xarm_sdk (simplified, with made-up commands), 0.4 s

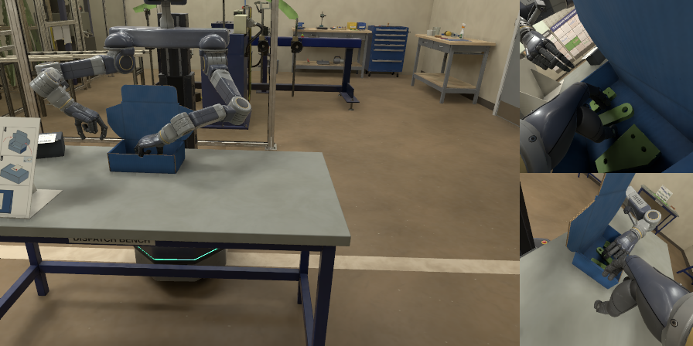R 501 -208 126, -14 1 -99, -10 100 2, 51, tips 15 14 125, 24 80 126, 6 80 125, -10 40 66, -21 39 60. L 476 -13 26, -17 -24 -95, 19 94 -27, 41, tips 15 -18 125, 23 -75 125, 7 -74 126, -10 -40 66, -22 -39 59. Base. Camera 1927 407 601, -92 1 -40, 0 100 2
right.set_servo_cartesian([501.3, -208.0, 125.8, 178.7, -8.2, -174.4])
right.set_gripper_position(455)
right.move_thumb(14.7, 13.7, 124.6)
right.move_index(23.8, 79.9, 125.5)
right.move_middle(6.3, 80.2, 125.3)
right.move_ring(-9.8, 40.1, 65.7)
right.move_little(-21.5, 39.1, 59.6)
left.set_servo_cartesian([476.4, -12.6, 25.7, -164.0, -6.7, 166.7])
left.set_gripper_position(365)
left.move_thumb(14.9, -18.3, 124.5)
left.move_index(23.3, -74.6, 125.0)
left.move_middle(6.7, -74.5, 125.5)
left.move_ring(-9.7, -40.2, 66.0)
left.move_little(-21.5, -39.5, 59.1)
base.move(0.0, 0.0, 0.0)

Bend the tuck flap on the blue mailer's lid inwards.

right.set_servo_cartesian([501.3, -207.9, 125.8, 178.7, -8.2, -174.4])
right.move_thumb(14.7, 13.2, 124.6)
right.move_index(23.8, 80.0, 125.6)
right.move_middle(6.3, 80.6, 125.3)
right.move_ring(-9.9, 40.1, 65.4)
right.move_little(-21.0, 39.2, 59.0)
left.set_servo_cartesian([476.9, -12.1, 83.0, -163.9, -6.7, 166.8])
left.set_gripper_position(362)
left.move_thumb(14.9, -18.9, 124.8)
left.move_middle(6.7, -74.4, 125.6)
left.move_ring(-9.7, -40.3, 65.9)
left.move_little(-21.4, -39.5, 58.9)
base.move(0.0, -0.2, 0.0)
